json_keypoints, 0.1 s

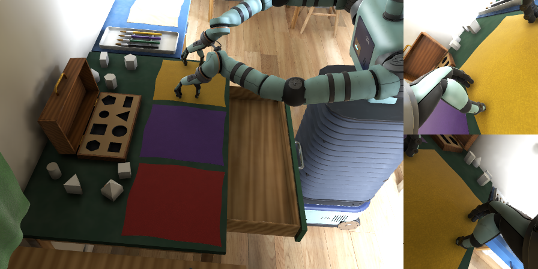R 719 -130 825, 0 0 -100, 100 -4 0, 50, tips 13 9 105, 18 71 106, 4 71 105. L 727 67 826, 0 0 -100, -100 4 0, 50, tips 13 -8 105, 18 -71 105, 3 -71 106. Base. Camera 681 1032 1728, -1 -65 -76, -100 -4 5
{"right": {"points": [719.4, -130.5, 945.2, 684.2, -129.1, 825.4, 753.7, -131.9, 825.1], "thumb": [13.0, 8.7, 104.6], "index": [17.7, 70.8, 105.8], "middle": [3.5, 70.8, 105.4]}, "left": {"points": [726.3, 66.7, 945.9, 691.6, 68.1, 825.8, 761.6, 65.4, 826.0], "thumb": [12.7, -8.1, 104.6], "index": [17.9, -70.5, 105.2], "middle": [3.4, -70.9, 105.6]}, "base": [0.0, 0.0, 0.000]}

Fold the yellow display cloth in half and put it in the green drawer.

{"right": {"points": [719.4, -131.0, 941.8, 684.1, -129.6, 822.0, 753.8, -132.4, 821.7], "thumb": [13.1, 8.3, 104.6], "index": [17.7, 71.0, 105.8], "middle": [3.4, 70.6, 105.3]}, "left": {"points": [726.2, 66.0, 942.0, 691.4, 67.4, 821.9, 761.6, 64.8, 822.1], "thumb": [12.7, -7.9, 104.6], "middle": [3.4, -71.0, 105.6]}, "base": [0.0, -0.1, 0.000]}
